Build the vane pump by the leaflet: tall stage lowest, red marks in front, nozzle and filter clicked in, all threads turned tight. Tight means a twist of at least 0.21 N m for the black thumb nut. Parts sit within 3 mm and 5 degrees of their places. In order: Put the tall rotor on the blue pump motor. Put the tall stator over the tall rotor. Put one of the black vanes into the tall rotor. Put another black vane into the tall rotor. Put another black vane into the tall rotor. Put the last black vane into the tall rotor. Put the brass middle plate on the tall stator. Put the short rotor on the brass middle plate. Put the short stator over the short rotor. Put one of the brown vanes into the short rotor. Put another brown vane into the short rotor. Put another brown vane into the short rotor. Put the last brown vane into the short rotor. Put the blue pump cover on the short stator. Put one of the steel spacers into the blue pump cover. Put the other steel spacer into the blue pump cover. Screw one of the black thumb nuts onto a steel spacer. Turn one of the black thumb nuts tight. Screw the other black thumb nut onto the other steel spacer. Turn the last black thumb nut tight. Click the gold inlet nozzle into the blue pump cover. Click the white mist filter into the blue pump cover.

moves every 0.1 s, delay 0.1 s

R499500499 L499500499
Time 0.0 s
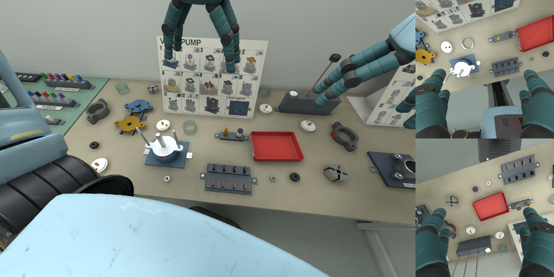C556 R566537298500600500407500537112t519434631i519566631m481566631r481434631e608504237 L497531326500600500593500463112t519566631i519434631m481434631r481566631e427494302 E521557

R500498499 L500498499
R500493499e500494501 L500493499e501494501
R500486499e500487501 L500486499e501487501
R499479499e500479501 L499479499e500478501
R499472499e499473501 L499472499e501473500
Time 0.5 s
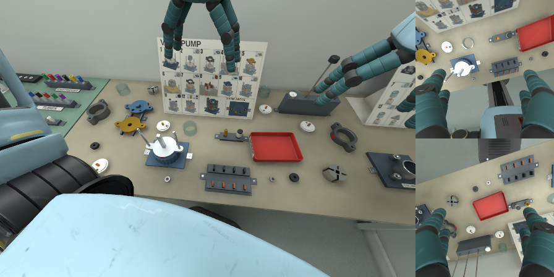C556 R566536298500600500407500537112t519434631i519566631m481566631r481434631e607504237 L497531326500600500593500463112t519566631i519434631m481434631r481566631e427495302 E521557

R499465499e498469501 L499465499e502470500
R499464499e498468501 L499465499e502469500
R500465499e498468501 L500465499e502469500
R500469499e500470500 L500469499e501470500
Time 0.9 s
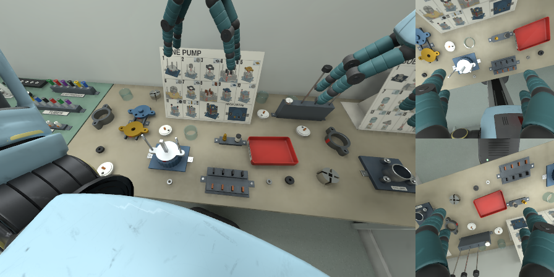C556 R566535298500600500407500537112t519434631i519566631m481566631r481434631e607504237 L497529326500600500593500463112t519566631i519434631m481434631r481566631e427495302 E521557

R500470499e500470500 L500469499e501470500
R499470499e500470500 L499470499e501470501
R499469498e500470501 L499469499e500470501
R499469498e500470501 L499469498e500470501
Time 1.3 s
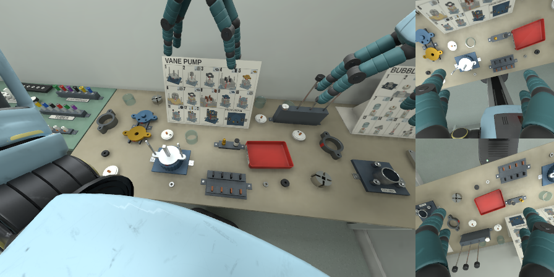C556 R566535298500600500407500537112t519434631i519566631m481566631r481434631e607504237 L497529326500600500593500463112t519566631i519434631m481434631r481566631e427495302 E521557

R499470498e500470501 L499470498e500470501
R500469499e500470501 L500469499e501470500
R500470499e500470501 L500471499e501470501
R500470499e500470501 L500470499e501470501
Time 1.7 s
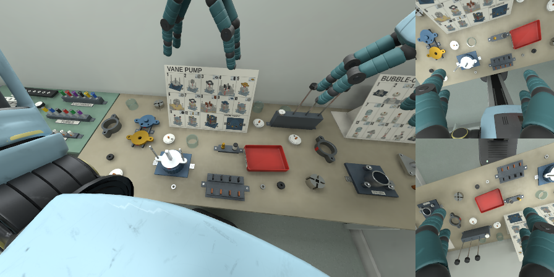C556 R566535298500600500407500537112t519434631i519566631m481566631r481434631e607504237 L497529326500600500593500463112t519566631i519434631m481434631r481566631e427495302 E521557

R499470499e500470501 L499470499e500470501
R499471499e500470501 L499470499e500470501
R499474499e501472501 L499474499e499471501
R499480499e502477501 L499480499e499476501
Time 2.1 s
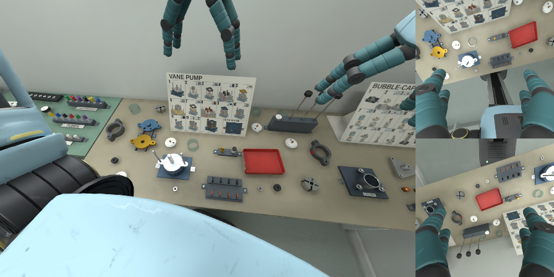C556 R566535298500600500407500537112t519434631i519566631m481566631r481434631e607504237 L497529326500600500593500463112t519566631i519434631m481434631r481566631e427495302 E521557

hold
hold
hold
hold
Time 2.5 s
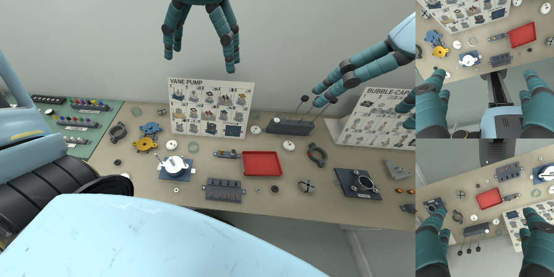C556 R566537298500600500407500537112t519434631i519566631m481566631r481434631e608504237 L497531326500600500593500463112t519566631i519434631m481434631r481566631e427494302 E521557

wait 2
L499501500
L496509506500501500500
L490524518499502499500e490520517
L482544531498502498500e481537529
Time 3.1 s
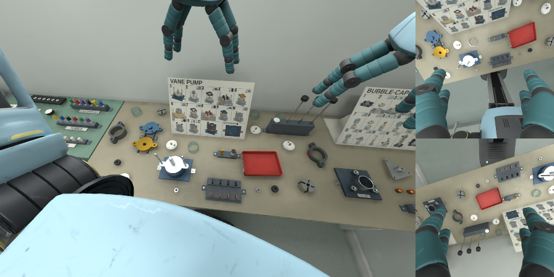C556 R566537298500600500407500537112t519434631i519566631m481566631r481434631e607504237 L497532327500600500593500463112t519566631i519434631m481434631r481566631e427495303 E521557

L472565543498502498500e472555536
L462584549498502498500e464568534
L452596547e458576526
L446599540501499499500e454577513
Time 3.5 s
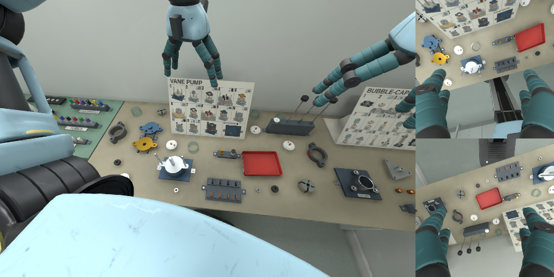C556 R566537298500600500407500537112t519434631i519566631m481566631r481434631e607504237 L489551340502600497592497461112t519566631i519434631m481434631r481566631e420508312 E521557

L444593529502498501500e455571501
R500499497 L448579518503497502500e463556493
L459558510503498503500e472540490
L474536505e483523492
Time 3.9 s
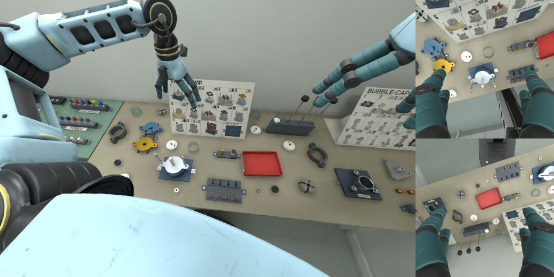C556 R566537297500600500407500537112t519434631i519566631m481566631r481434631e608504237 L474579349502600498593497462112t519566631i519434631m481434631r481566631e407530314 E521557

L487518501502499502500e492512496
L495506500
hold
hold
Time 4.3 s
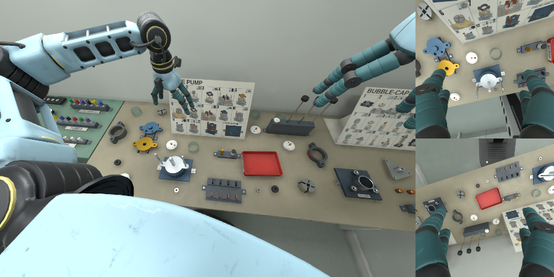C556 R566537297500600500407500537112t519434631i519566631m481566631r481434631e608504237 L469586350500600500593500463112t519566631i519434631m481434631r481566631e402536312 E521557

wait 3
L500499498
hold
L500499497
hold
L500499498
hold
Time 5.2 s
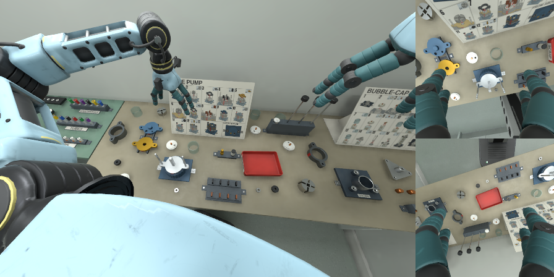C556 R566537297500600500407500537112t519434631i519566631m481566631r481434631e608504237 L468586350500600500593500463112t519566631i519434631m481434631r481566631e402536312 E521557

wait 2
R502500499501501500500
R507500499501503499500
R515500499502505498500e501498490
R525500498503508497500e502496484
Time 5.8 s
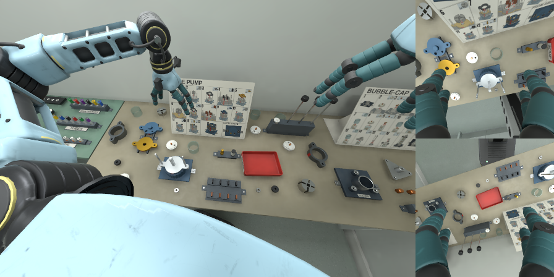C556 R567537298500600500408500538112t519434631i519566631m481566631r481434631e608504236 L468586350500600500593500463112t519566631i519434631m481434631r481566631e402536312 E521557

R534500497504511496500e503495476
R544500494506515496500e505496470
R553501491506518496500e506498464
R561502487507520496500e507501458
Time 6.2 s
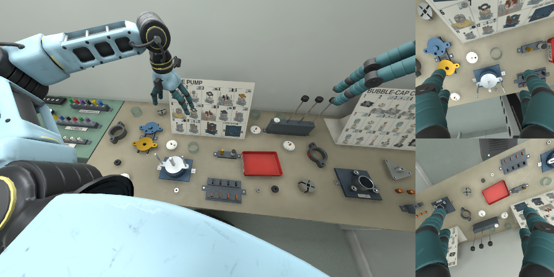C556 R577537297504600504413501549112t519434631i519566631m481566631r481434631e609503230 L468586350500600500593500463112t519566631i519434631m481434631r481566631e402536312 E521557

R568504483508522497500e507505454
R572508478509523498500e508510450
R574513474509524500500e509516448
R572521470509523502500e509523449
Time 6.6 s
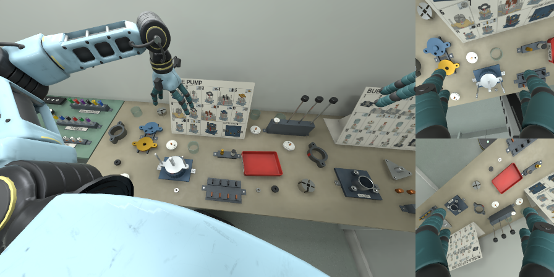C556 R598539293508599511426498567112t519434631i519566631m481566631r481434631e611504217 L468586350500600500593500463112t519566631i519434631m481434631r481566631e402536312 E521557

R568529468509521505500e510530451
R560539470509519507500e510537454
R549547474509516510500e511543461 L500499499
R535556482508512511500e512549470
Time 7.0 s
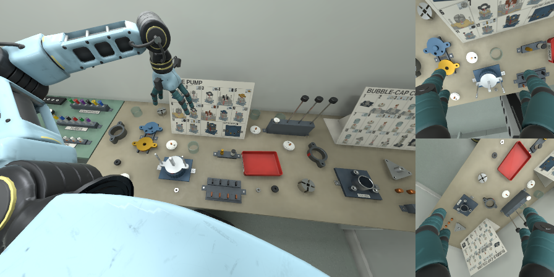C556 R618547284506598520443487581112t519434631i519566631m481566631r481434631e614512201 L468585350500600500593500463112t519566631i519434631m481434631r481566631e402536312 E521557

R521563491506507512500
R507569500505502511500e513553491
R495574508502496510500e513551501
R483576513499491508500e514550509
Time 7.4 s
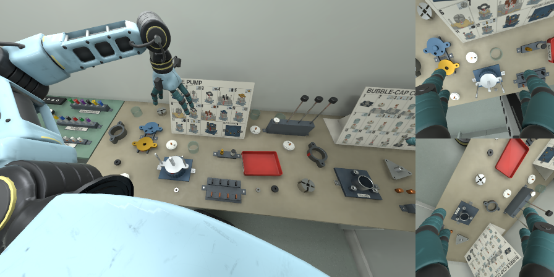C556 R625566282495596527452474584112t519434631i519566631m481566631r481434631e618528193 L468585350500600500593500463112t519566631i519434631m481434631r481566631e402536313 E521557

R475578515496487505500e514546519
R468577516494483502500e512543525
R464573515493480499500e511539530
R461568513492478496500e509535533
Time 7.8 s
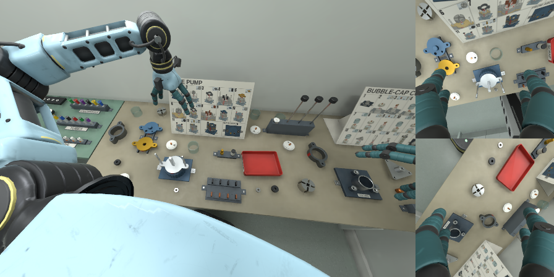C556 R618590286486597522443474578112t519434631i519566631m481566631r481434631e622542197 L468585350500600500593500463112t519566631i519434631m481434631r481566631e402536313 E521557

R460561511493477494500e507526535
R461553509493476493500e506516535
R465545506494477492500e504509535
R469539503494478492500e503505532
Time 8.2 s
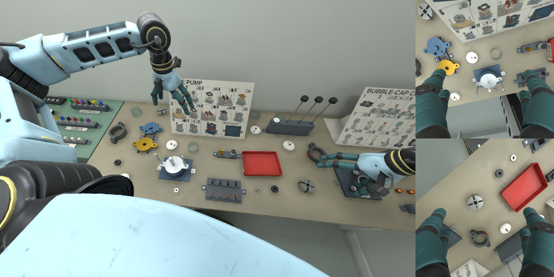C556 R607608290487599511425483564112t519434631i519566631m481566631r481434631e624551206 L468586350500600500593500463112t519566631i519434631m481434631r481566631e402536312 E521557

R475534501494480491500e502503530
R480528499495482492500e501500527
R485522498496484492500e501498521
R489517497497487494500e500497518
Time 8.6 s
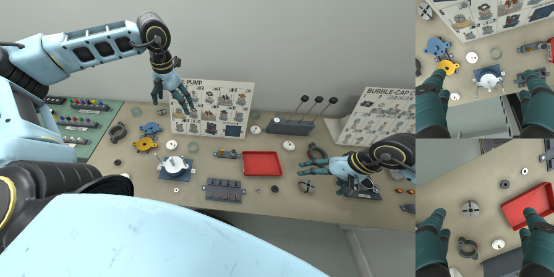C556 R600619290494600503412494547112t519434631i519566631m481566631r481434631e625552215 L468585350500600500593500463112t519566631i519434631m481434631r481566631e402536312 E521557

R492512497498490495500
R495508498
R497504499499496498500
hold
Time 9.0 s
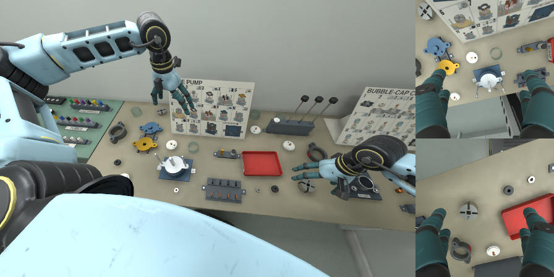C556 R597623290499600500407499538112t519434631i519566631m481566631r481434631e625551220 L468585350500600500593500463112t519566631i519434631m481434631r481566631e402536312 E521557

hold
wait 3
R499499498
hold
hold
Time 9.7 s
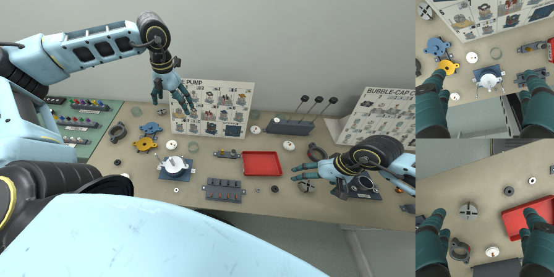C556 R597623290500600500407500537112t519434631i519566631m481566631r481434631e625551221 L468585350500600500593500463112t519566631i519434631m481434631r481566631e402536312 E521557

hold
R501501499t500504500i500496500m500496500r500504500
R502503499t500512500i500488500m500488500r500512500
R504506500500501500500
R506509500t500511500i500489500m500489500r500511500
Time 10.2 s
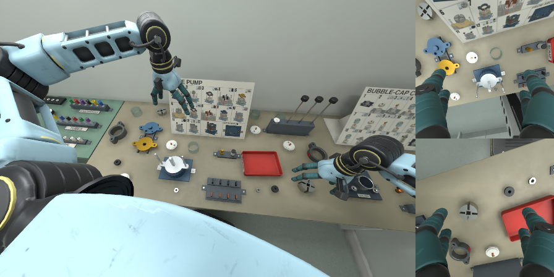C556 R597623290500600500407500537108t519439631i519562632m481562632r481438632e625552220 L468585350500600500593500463112t519566631i519434631m481434631r481566631e402536312 E521557

R508512501501502500500t500511500i500490500m500490500r500510500
R509514501t500511500i500489500m500489500r500511500
R511517502501502500500t500511500i500489500m500489500r500511500
R512519502500502500500t500504500i500490500m500490500r500510500
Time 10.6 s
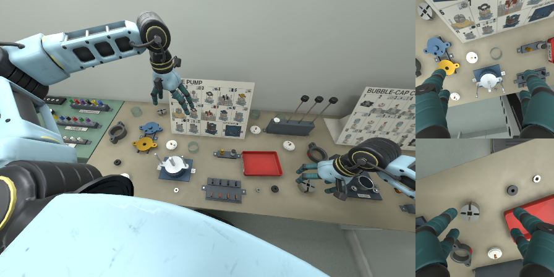C556 R600627290500600500407500538080t519453631i519549632m481549632r481451632e625552220 L468585350500600500593500463112t519566631i519434631m481434631r481566631e402536312 E521557

R514522503500503499500t500504500i500496500m500496500r500504500
R515523503500503499500t500503500i500496500m500496500r500504500
R515524503500503499500t500505499i500493499m500493499r500507499
R515523503501503500500t500519497i500471494m500471494r500529494
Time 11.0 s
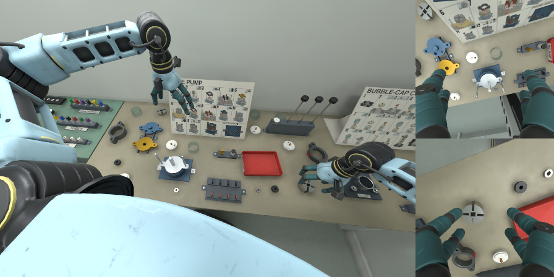C556 R604633291500600500408500540066t519459631i519541632m481541632r481459632e625554222 L468585350500600500593500463112t519566631i519434631m481434631r481566631e402536312 E521557

R515523503501503500500t500508499i500488499m500488499r500512499
R515522503501503500500t500497500i500505500m500505500r500495500
R514520503500503500500
R512518502t500492501
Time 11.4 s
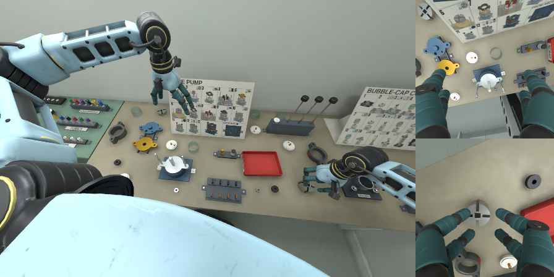C556 R608640293500600500410500543041t519469630i519526630m481526630r481474630e624556223 L468585350500600500593500463112t519566631i519434631m481434631r481566631e402536312 E521557

R510516502500502499500
R508513501
R507510501
R505508500501501500500
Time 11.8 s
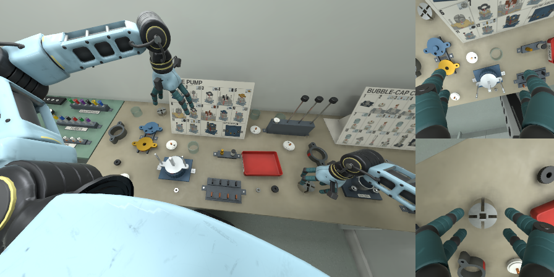C556 R612645293500600500411500545060t519462631i519538631m481538631r481462631e624558225 L468585350500600500593500463112t519566631i519434631m481434631r481566631e402536312 E521557

hold
hold
hold
hold
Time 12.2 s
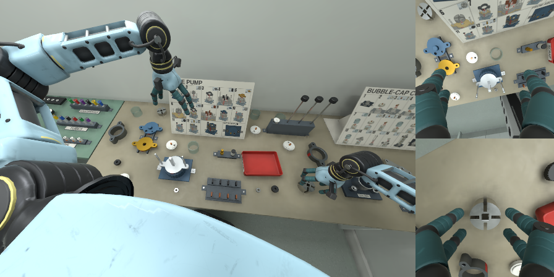C556 R613648294500600500411500546061t519461631i519538631m481538631r481462631e624559225 L468585350500600500593500463112t519566631i519434631m481434631r481566631e402536312 E521557

R499507500
R499515500499500499500e498503510
R499522500
R500522500
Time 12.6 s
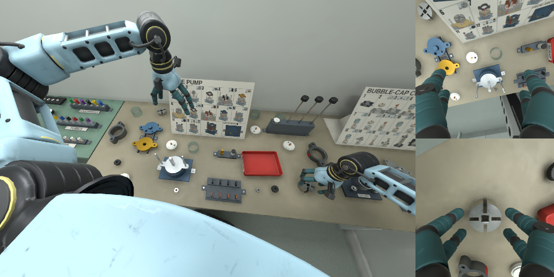C556 R613650294500600500411500546061t519461631i519538631m481538631r481462631e623559226 L468585350500600500593500463112t519566631i519434631m481434631r481566631e402536312 E521557

R499516500500500500500
R499509499
hold
hold
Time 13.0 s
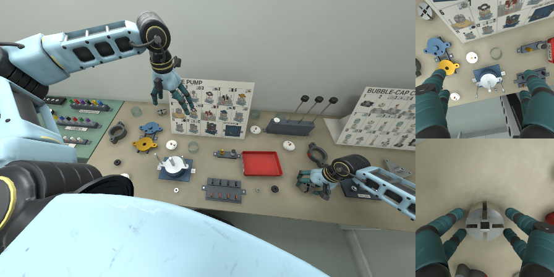C556 R613655294500600500411500546061t519461631i519538631m481538631r481462631e623561229 L468585350500600500593500463112t519566631i519434631m481434631r481566631e402536312 E521557

R500500499
hold
Rt500505500i500495500m500495500r500505500
hold
Rt500505500i500495500m500495500r500505500
Rt500505500i500495500m500495500r500505500
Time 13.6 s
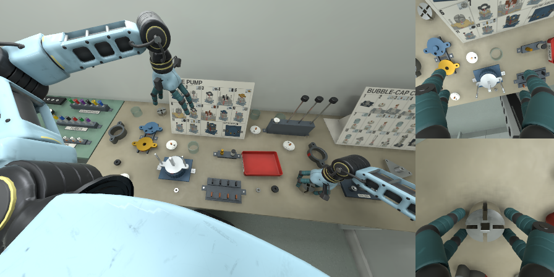C556 R613655294500600500411500546055t519465631i519536631m481536631r481464631e623561229 L468585350500600500593500463112t519566631i519434631m481434631r481566631e402536312 E521557

Rt500505500i500495500m500495500r500505500
Rt500505500i500495500m500495500r500505500
Rt500505500i500495500m500495500r500505500
Rt500500499i500501500m500501500r500505500
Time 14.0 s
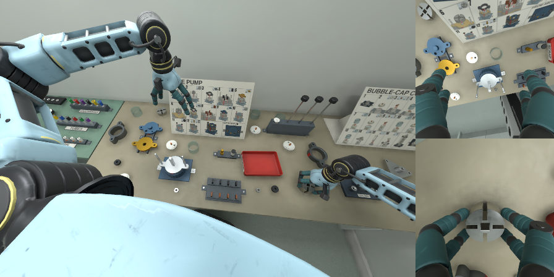C556 R613655294500600500411500546045t519470631i519531631m481531631r481470631e623561229 L468585350500600500593500463112t519566631i519434631m481434631r481566631e402536312 E521557

Rt500513496i500480495m500480495r500520495
Rt500527490i500460483m500460483r500538483
R499498500t500536483i500448469m500448469r500550469
R496491501500497500500r500549470
R492482502500493500500t499534485
R483474506500487500500
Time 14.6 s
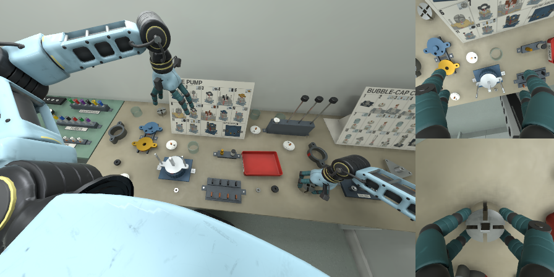C556 R613655294500600500411500546039t519473630i519529631m481528631r481473631e622561229 L468585350500600500593500463112t519566631i519434631m481434631r481566631e402536312 E521557

R474471509500482500500
R466470512500478500500
R462471513500475500500
R461473514500474500500
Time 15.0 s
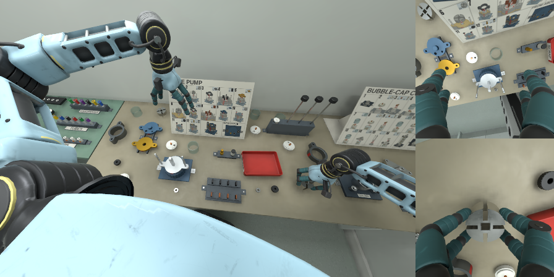C556 R607648296500600500405500531039t519473630i519529631m481528631r481473631e623559229 L468585350500600500593500463112t519566631i519434631m481434631r481566631e402536312 E521557

R461475514500475500500
R464478512500479500500
R469480510500483500500
R479486506
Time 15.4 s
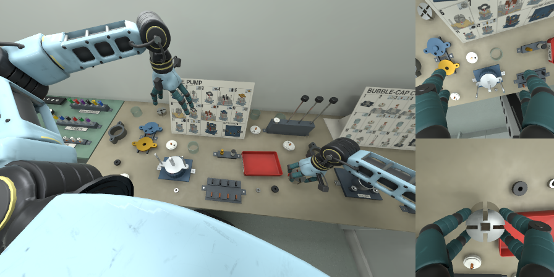C556 R595641301501600500400501506039t519473630i519529631m481528631r481473631e622558234 L468585350500600500593500463112t519566631i519434631m481434631r481566631e402536312 E521557

R488491503
hold
R498497500501499500500
hold
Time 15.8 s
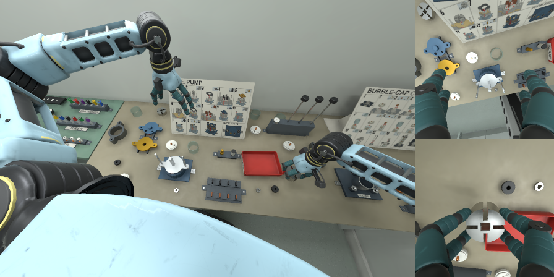C556 R590638302501600500400501497039t519473630i519529631m481528631r481473631e621558237 L468585350500600500593500463112t519566631i519434631m481434631r481566631e402536312 E521557

hold
R500498499500500500500
hold
B497506501
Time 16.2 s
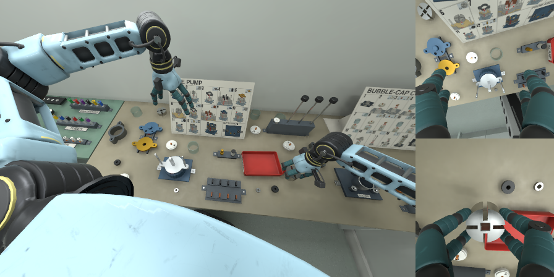C556 R590638303501600500400501496039t519473630i519529631m481528631r481473631e621558237 L468585350500600500593500463112t519566631i519434631m481434631r481566631e402536312 E521557

B492516503
B486529504
B480540506
B475549508
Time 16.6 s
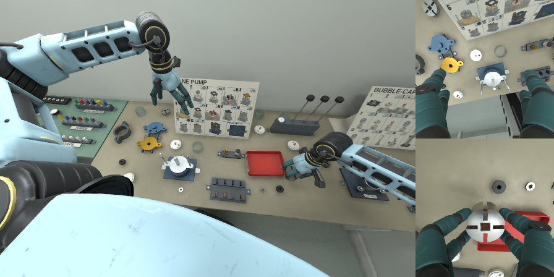C556 R589638303500600500400500496039t519473630i519529631m481528631r481473631e621558237 L467585350499600500593501463112t519566631i519434631m481434631r481566631e401536312 E521557

B472555509
B470559510
B469561510
B470559510
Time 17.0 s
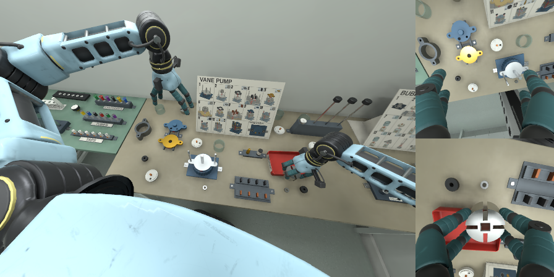C556 R590638303501600500400501496039t519473630i519529631m481528631r481473631e625558237 L468585350500600500593500463112t519566631i519434631m481434631r481566631e405536313 E521557

B472555508
B476549508
B480541507
B485530505
